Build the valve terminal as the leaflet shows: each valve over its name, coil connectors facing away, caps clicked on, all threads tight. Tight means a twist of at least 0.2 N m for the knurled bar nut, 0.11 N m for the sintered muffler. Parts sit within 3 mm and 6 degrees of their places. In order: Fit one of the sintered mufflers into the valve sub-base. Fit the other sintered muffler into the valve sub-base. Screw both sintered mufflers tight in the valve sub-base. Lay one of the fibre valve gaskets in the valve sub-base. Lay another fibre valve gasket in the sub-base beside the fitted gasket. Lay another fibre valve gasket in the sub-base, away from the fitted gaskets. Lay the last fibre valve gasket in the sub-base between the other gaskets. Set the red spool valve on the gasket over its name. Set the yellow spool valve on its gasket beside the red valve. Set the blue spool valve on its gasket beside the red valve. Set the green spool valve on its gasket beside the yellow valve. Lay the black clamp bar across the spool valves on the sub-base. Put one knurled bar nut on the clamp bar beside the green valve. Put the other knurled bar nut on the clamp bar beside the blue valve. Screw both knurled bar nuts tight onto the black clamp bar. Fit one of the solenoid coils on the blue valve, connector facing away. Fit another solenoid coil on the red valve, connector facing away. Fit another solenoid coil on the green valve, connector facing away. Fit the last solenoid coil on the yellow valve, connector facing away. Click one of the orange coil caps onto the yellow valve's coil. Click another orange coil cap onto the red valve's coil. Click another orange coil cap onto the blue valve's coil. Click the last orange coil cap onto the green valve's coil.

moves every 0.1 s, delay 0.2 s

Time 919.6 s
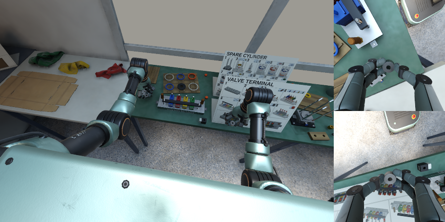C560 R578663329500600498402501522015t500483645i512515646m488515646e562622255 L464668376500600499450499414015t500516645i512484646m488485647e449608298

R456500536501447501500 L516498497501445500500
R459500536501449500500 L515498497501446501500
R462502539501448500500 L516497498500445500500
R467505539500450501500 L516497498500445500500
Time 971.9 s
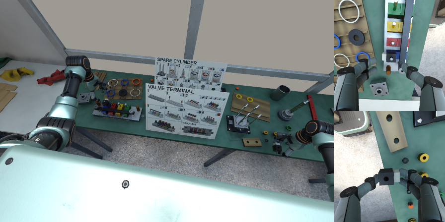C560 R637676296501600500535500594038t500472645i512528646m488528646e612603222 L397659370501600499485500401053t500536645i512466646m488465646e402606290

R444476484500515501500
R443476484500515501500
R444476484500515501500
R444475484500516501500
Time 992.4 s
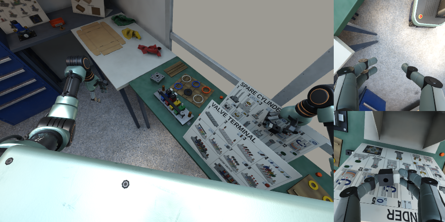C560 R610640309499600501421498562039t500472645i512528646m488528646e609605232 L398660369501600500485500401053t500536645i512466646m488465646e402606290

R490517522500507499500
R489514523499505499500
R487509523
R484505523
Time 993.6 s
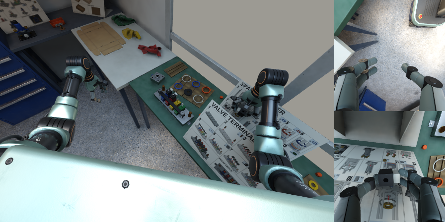C560 R588649339500600499427500569039t500472645i512528646m488528646e573615265 L397659369501600500485500401053t500536645i512466646m488465646e402606290

R453486534501497500500
R456487531501496500500
R463488526501496500500
R476492516
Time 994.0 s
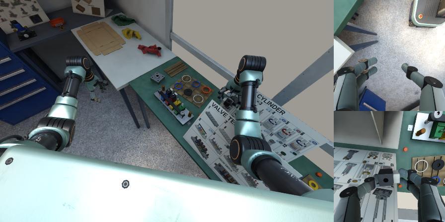C560 R570644353500600500425500566039t500472645i512528646m488528646e558609277 L398660369501600500485500401053t500536645i512466646m488465646e402606290

R490496506
hold
R502499498
hold
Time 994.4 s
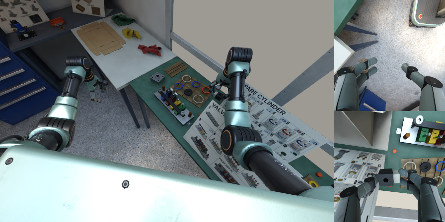C560 R563642358500600500424500565039t500472645i512528646m488528646e554606281 L398660369501600500485500401053t500536645i512466646m488465646e402606289

hold
hold
R502500498
hold
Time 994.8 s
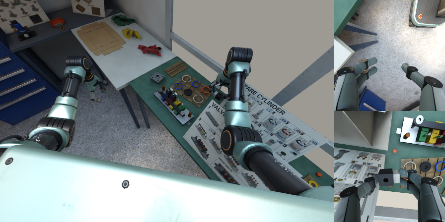C560 R563642358500600500424500565039t500472645i512528646m488528646e554606281 L398660369501600500485500401053t500536645i512466646m488465646e402606290

hold
hold
B500504500
B499514500
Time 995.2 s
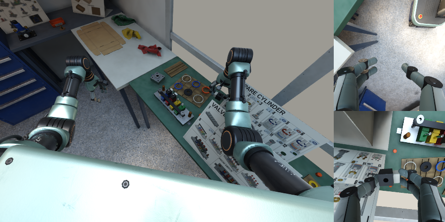C560 R563642358500600500424500565039t500472645i512528646m488528646e554606281 L398659369501600500485500401053t500536645i512466646m488465646e402606290

B498529500
B498543500
B497553500
B497557500
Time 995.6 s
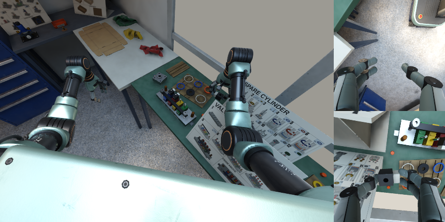C560 R562643358499600501424499565039t500472645i512528646m488528646e550606282 L396659369500600500485500401053t500536645i512466646m488465646e398606290

B497557500
B497551500
B498541500
B499526500
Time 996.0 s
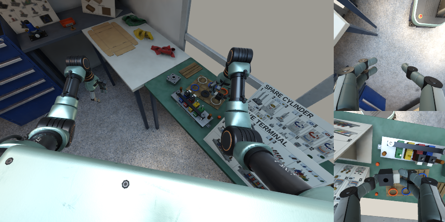C560 R564642358500600500424500565039t500472645i512528646m488528646e556606281 L398660369502600499485500401053t500536645i512466646m488465646e404606289

B499511500
R505500499
hold
hold
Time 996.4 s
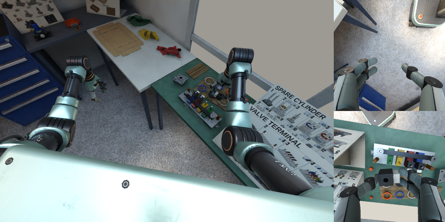C560 R565642358500600500424500565039t500472645i512528646m488528646e556606281 L399660369502600499485500401053t500536645i512466646m488465646e404606289

hold
hold
hold
hold
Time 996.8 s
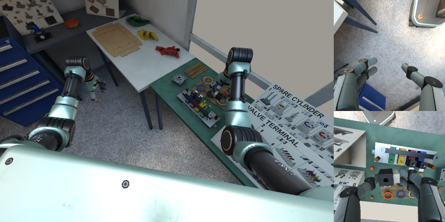C560 R563642358500600500424500565039t500472645i512528646m488528646e554606281 L397660369501600500485500401053t500536645i512466646m488465646e402606290

hold
hold
R501507499500519500500
R499514499500538500500
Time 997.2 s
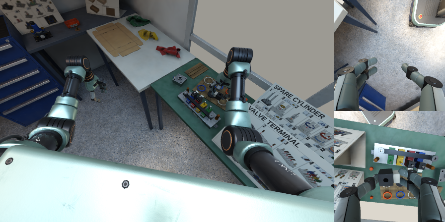C560 R563642358500600500424500565039t500472645i512528646m488528646e554606281 L398659369501600500485500401053t500536645i512466646m488465646e402606290

R498518499500546500500
R499518500501548500500
R500518499501549500500
R501518499501549500500
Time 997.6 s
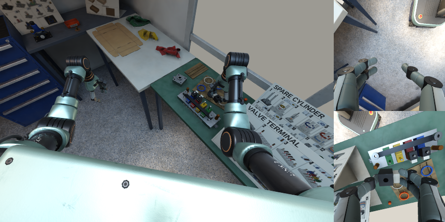C560 R563650358500600501477500597039t500472645i512528646m488528646e554607280 L398660369501600500485500401053t500536645i512466646m488465646e402606289

R501518499501549500500
R500518499501548500500
R500518499501547500500
R500516500501544500500
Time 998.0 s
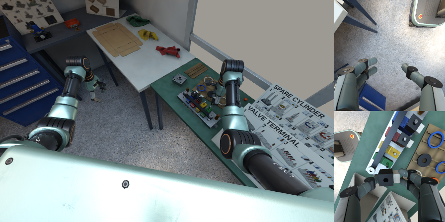C560 R563658358501600501546499589039t500472645i512528646m488528646e553608279 L398660369501600500485500401053t500536645i512466646m488465646e402606290

R501509499501527500500
R501502499500510500500
hold
hold
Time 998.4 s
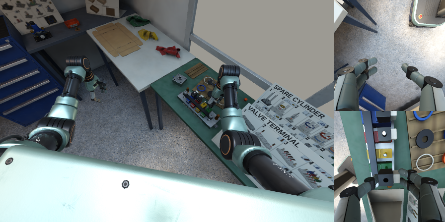C560 R563663359501600501579498562039t500472645i512528646m488528646e553608279 L398660369501600500485500401053t500536645i512466646m488465646e402606290

hold
hold
hold
R500498498
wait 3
R500501499
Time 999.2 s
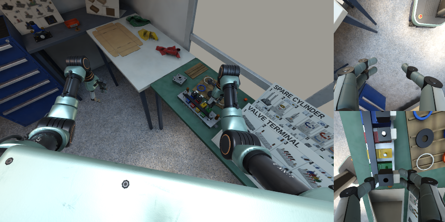C560 R562663359501600501578498562039t500472645i512528646m488528646e553608279 L398660369501600500485500401053t500536645i512466646m488465646e402606290

R500504499500501500500
R501509499
R501514499
R501516498
R501516499
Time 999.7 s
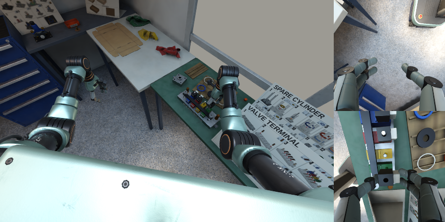C560 R562666359502600500579499561039t500472645i512528646m488528646e553608279 L398660369501600500485500401053t500536645i512466646m488465646e402606290

R501516499
R501515499
R501509498
hold
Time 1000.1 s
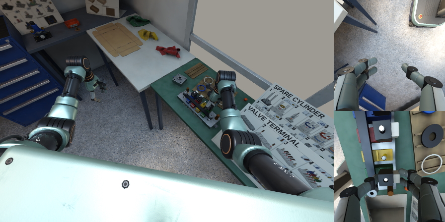C560 R562673359502600500579499561039t500472645i512528646m488528646e554608279 L398660369501600500485500401053t500536645i512466646m488465646e402606290

hold
hold
R501500498500498500500t500510497i500493499m500492498 L508496485500498500500t500496500i500504500m500504500
R501499498500497500500t500504499i500498499m500497499 L517492469500497500500t500495500i500505500m500505500
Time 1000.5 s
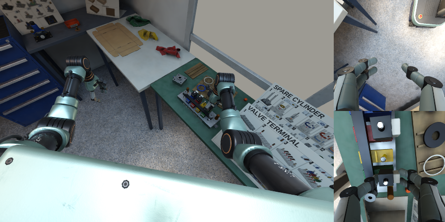C560 R562675359501600501579498561039t500472645i512528646m488528646e554608279 L398660369501600500485500401053t500536645i512466646m488465646e402606290

R501498498t500499500i500501500m500501500 L524490454500496501500t500495500
R501496498500499500500t500498500i500502500m500502500 L529488446500495500500t500495500i500505500m500505500
R501484498t500497500i500503500m500503500 L530487443500494500500t500498500i500501500m500501500
R501473496501498500500t500496500i500504500m500504500 L531488442500494500500t500494498i500505499m500505499
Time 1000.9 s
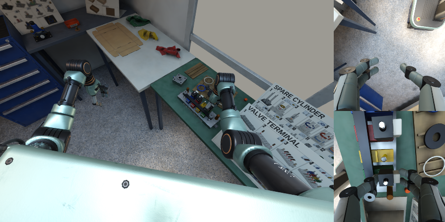C560 R562675359501600500577499563042t500470645i512529646m488529646e554608279 L405657355500600500490500401044t500531645i512470646m488470646e395611274

R499476479500492500500t500495500i500505500m500505500 L529489446499495500500t500498500i500501500m500501500
R498485461500486500500 L527489450499495500500t500493498i500505499m500505499
R498491448500481500500 L527489449499494500500t500499500i500501500m500501500
R498493442499479500500 L529488446499494500500t500502501i500500501m500500501
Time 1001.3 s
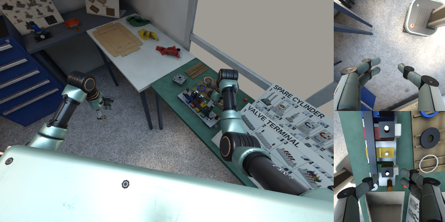C560 R562666353501600501572499570051t500466645i512533646m488533646e552614271 L418652332500600500498500400037t500527645i512473646m488473646e389611258

R498494439499478500500 L527489450500495499500
R498495438499478500500 L522491460500496499500
R500495437499481500500 L514494474499497500500
R502495440499486500500
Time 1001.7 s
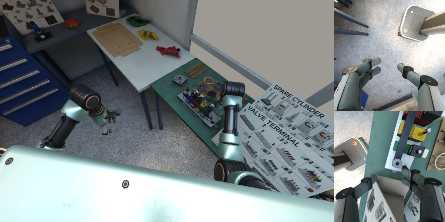C560 R561663329501600502547498588053t500464645i512535646m488535646e546625249 L429648311500600501506501400037t500527645i512473647m488473647e389613245

R504498439
R505502441499501500500
R503512443499510500500
R499523446500518500500
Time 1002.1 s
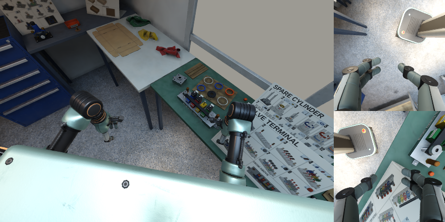C560 R562662303501600501532498595053t500464645i512535646m488535646e545628225 L431647307500600500508500400037t500528646i512473647m488473647e391614244

R495533449500525500500
R493537455500528500500
R493534462500525500500
R495528470500520500500
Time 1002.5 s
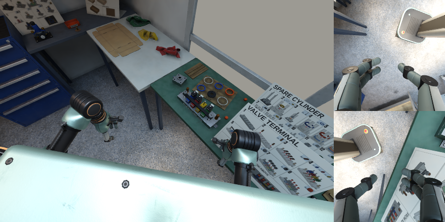C560 R561673281501600501558499582053t500464645i512535646m488535646e543623201 L431647308500600500508500400037t500528646i512473647m488473647e391614245

R497517482500513500500
R499507492
L501499499
hold
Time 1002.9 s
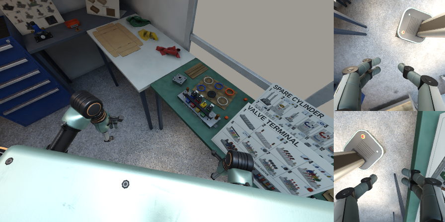C560 R559683270502600501577498564053t500464645i512535646m488535646e542619192 L431647308500600500508500400037t500528646i512473647m488473647e391614245

hold
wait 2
R501500500 L501500499
hold
L501499499
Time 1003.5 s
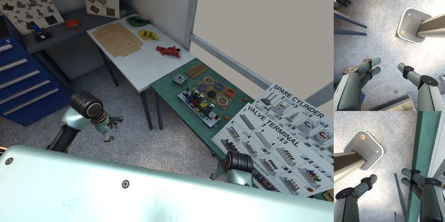C560 R559683270502600500577499564053t500464645i512535646m488535646e542620192 L431647308500600500508500400037t500528646i512473647m488473647e392615244

hold
hold
B499499499
B496494493
B489486482
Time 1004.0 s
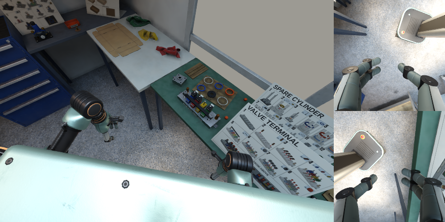C560 R559683270502600500577499564053t500464645i512535646m488535646e542620192 L431647307500600500508500400037t500528646i512473647m488473647e392615244

B481476470
B474467458
B469460450
B463454442
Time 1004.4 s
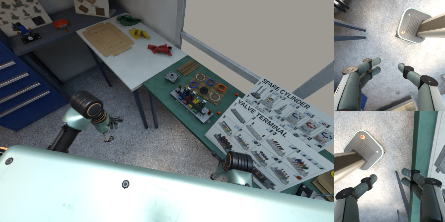C560 R560683269502600500577498564053t500464645i512535646m488535646e544619190 L432647307500600499508499400037t500528646i512473647m488473647e394615242

B459451437
B459451435
B459450434
B461453438
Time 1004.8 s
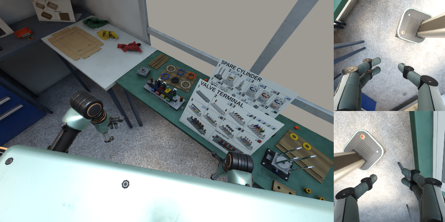C560 R558684270501600500577499564053t500464645i512535646m488535646e541619192 L431647307500600500508500400037t500528646i512473647m488473647e391615244

B463456442
B468461449
B475468458
B482477470
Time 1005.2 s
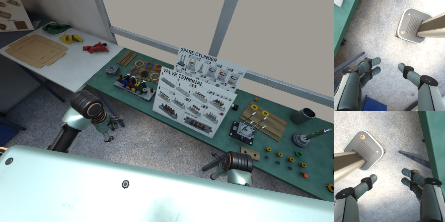C560 R558684270501600500577499564053t500464645i512535646m488535646e541620193 L431647308500600500508500400037t500528646i512473647m488473647e391615245

B489486482
B497494492
B504493493
B509485485
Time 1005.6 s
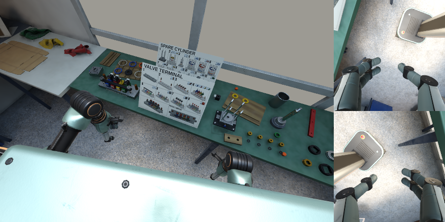C560 R558684271501600501577499564053t500464645i512535646m488535646e540620194 L431646308500600500508500400037t500528646i512473647m488473647e391615246

B513472473
R507502500 B516462463
L510497499 B520453456
B522447450
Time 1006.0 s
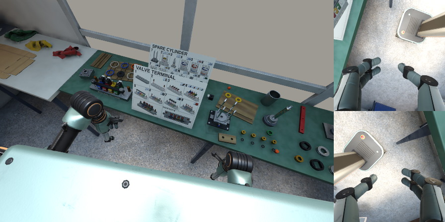C560 R561683270502600500577498564053t500464645i512535646m488535646e546620192 L433647307500600500508500400037t500528646i512473647m488473647e396615244

B524441444
B524441442
B525440441
B525441442
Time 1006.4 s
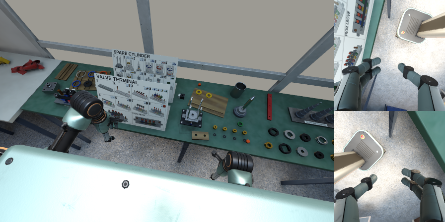C560 R559684270502600500577499564053t500464645i512535646m488535646e542620192 L431647307500600500508500400037t500528646i512473647m488473647e392615244

B524443445
B522447449
B519455456
B516464464
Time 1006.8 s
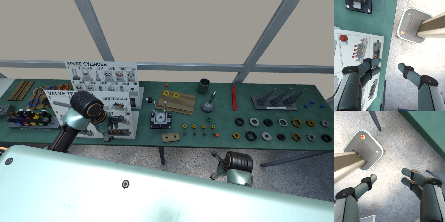C560 R558684270501600500577499564053t500464645i512535646m488535646e541620191 L431647307500600499508500400037t500528646i512473647m488473647e391615243

B512473472
B508483483
B503493493
hold
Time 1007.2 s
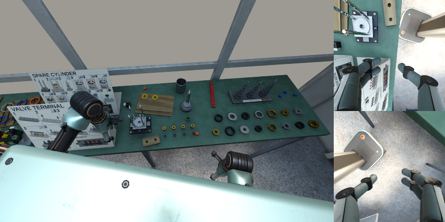C560 R558684270501600500577499564053t500464645i512535646m488535646e540619192 L431646307499600500508500400037t500528646i512473647m488473647e390614244

hold
hold
hold
hold
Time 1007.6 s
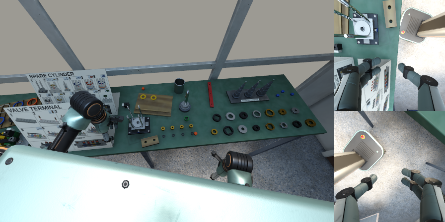C560 R559683270502600500577498564053t500464645i512535646m488535646e543620193 L432647308500600500508500400037t500528646i512473647m488473647e393615244

L501505512
L498512525
L497518537
L497522546
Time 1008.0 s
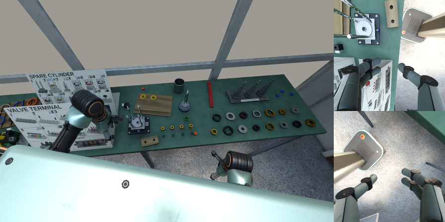C560 R559684270502600500577499564053t500464645i512535646m488535646e541620193 L431649313500600500508500400037t500528646i512473647m488473647e395617247

L497523550
L497524551
L497523549
L496523550
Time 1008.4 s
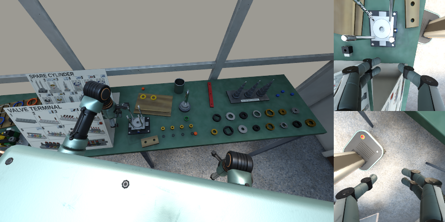C560 R559684270502600500577499564053t500464645i512535646m488535646e542620192 L429660333500600499508499400037t500528646i512473647m488473647e408622260

L496523550
L496524550
L496524549
L496522546
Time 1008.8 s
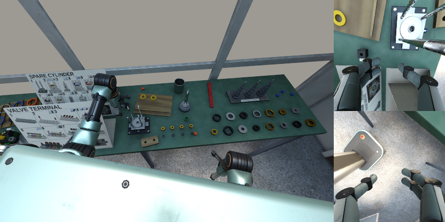C560 R559684270502600500577499564053t500464645i512535646m488535646e542620192 L428670355500600499507499400037t500528646i512473647m488473647e418620277

L497517539
L497512529
L498506515
L500502504
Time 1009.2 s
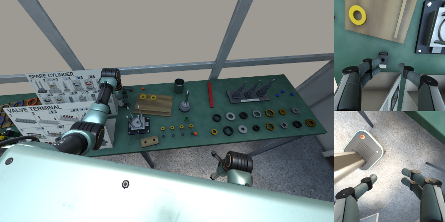C560 R559684270502600500577499564053t500464645i512535646m488535646e542620192 L426678372500600499507499400037t500528646i512473647m488473647e424612293

L500499499
hold
hold
hold
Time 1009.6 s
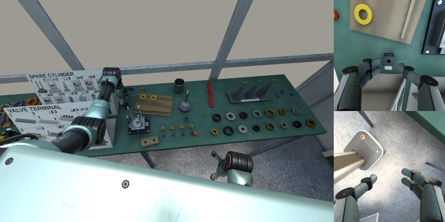C560 R559684270502600500577499564053t500464645i512535646m488535646e542620192 L426679373500600500507500400037t500528646i512473647m488473647e425611294

hold
L499499500
hold
hold
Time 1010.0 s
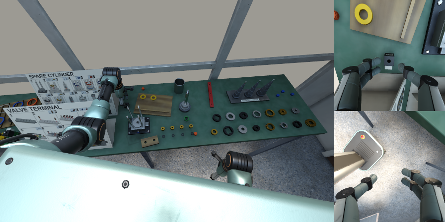C560 R559684270502600500577499564053t500464645i512535646m488535646e542620192 L426679373500600500508500400037t500528646i512473647m488473647e425611294

hold
L502496501501479503500t500507500i500493500m500493500
L504494503501458507500
L505496504503449509500
L505500503504448509500
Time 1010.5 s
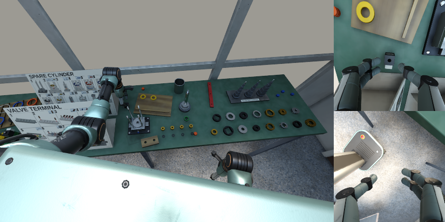C560 R559684270502600500577499564053t500464645i512535646m488535646e542620192 L426679374497600500528501404043t500531646i512471647m488470647e427611295

L502501500505448507500
L500499499507449504500
L498500498508447503500
L498500499508451502500
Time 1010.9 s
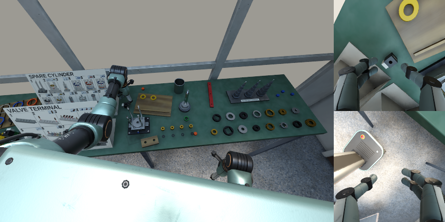C560 R559684270502600500577499564053t500464645i512535646m488535646e541620192 L427678375486599499586512450051t500534645i512467647m488466647e431610297

L498499499505469501500
hold
L500499499500498500500
hold
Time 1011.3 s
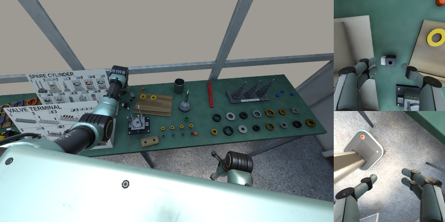C560 R559684270502600500577499564053t500464645i512535646m488535646e542620192 L427679375484599499599516505051t500534645i512467647m488466647e431610297

hold
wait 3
L501498498
hold
hold
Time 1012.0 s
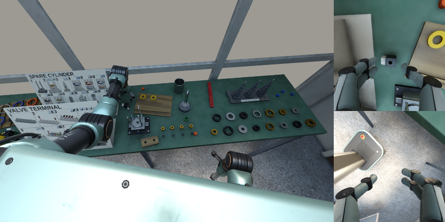C560 R559684270502600500577499564053t500464645i512535646m488535646e542620192 L427679375484599499599516505051t500534645i512467647m488466647e431610297

hold
L496508496
L492518494
L493523494
